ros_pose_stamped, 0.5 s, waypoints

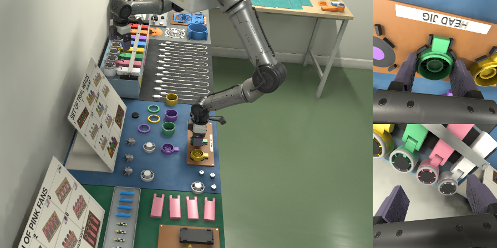R 150 -261 247, 0 -7 -100, -7 99 -7, 94. L 95 286 28, 0 0 -100, 62 78 0, 56. Base. Camera 1015 1210 1182, -52 -57 -64, -78 62 9
right_pose: {position: {x: 0.1501, y: -0.2610, z: 0.2469}, orientation: {x: -0.035, y: 0.999, z: -0.037, w: 0.000}}
right_gripper: {position: 0.0940}
left_pose: {position: {x: 0.0952, y: 0.2864, z: 0.0281}, orientation: {x: -0.331, y: -0.944, z: 0.002, w: 0.001}}
left_gripper: {position: 0.0558}
base: {forward: 0.0000, left: 0.0000, turn_left: 0.000}

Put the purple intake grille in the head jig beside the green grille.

right_pose: {position: {x: 0.1501, y: -0.2612, z: 0.2471}, orientation: {x: -0.035, y: 0.999, z: -0.037, w: 0.000}}
left_pose: {position: {x: 0.0951, y: 0.2863, z: 0.0340}, orientation: {x: -0.331, y: -0.944, z: 0.001, w: 0.001}}
left_gripper: {position: 0.0708}
base: {forward: -0.0002, left: -0.0002, turn_left: 0.000}
